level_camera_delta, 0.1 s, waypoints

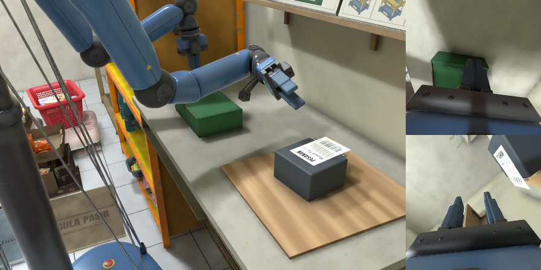R 190 339 774, 30 11 -95, 44 87 24, 42. L -52 415 1208, 7 100 3, 92 -7 38, 5. Base. Camera 1401, -3 48 87, 100 6 0

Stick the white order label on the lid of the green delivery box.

R524541509 L500500500500500500502 B500500500
